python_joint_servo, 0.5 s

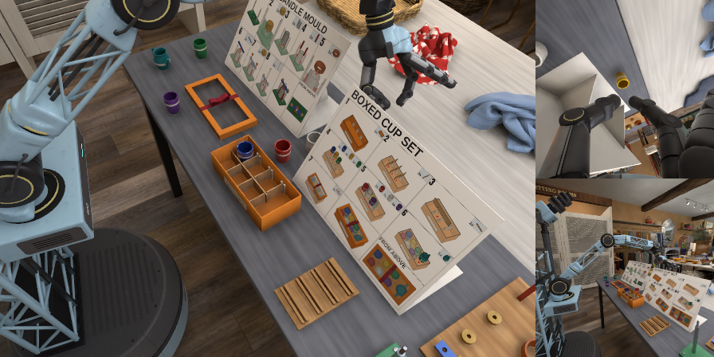R joints -4 44 -7 58 -22 69 24, 945 -112 203, 17 -43 -89, 92 -25 29, 13, tips 0 -19 176, 30 126 155, 0 17 178, -30 126 155. Torso joints 335. Base. Camera 415 -714 863, 20 57 -80, 94 -33 0
arm.servo_j([-0.066, 0.774, -0.118, 1.009, -0.387, 1.202, 0.419])
arm.gripper.move(0.013)
arm.move_thumb(0.000, -0.019, 0.176)
arm.move_index(0.030, 0.126, 0.155)
arm.move_middle(0.000, 0.017, 0.178)
arm.move_ring(-0.030, 0.126, 0.155)
torso.move(0.335)
base.move(0.000, 0.000, 0.000)

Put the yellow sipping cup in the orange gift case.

arm.servo_j([0.017, 1.000, -0.165, 0.744, -0.310, 1.435, 0.579])
arm.gripper.move(0.012)
arm.move_index(0.030, 0.127, 0.156)
arm.move_ring(-0.030, 0.126, 0.156)
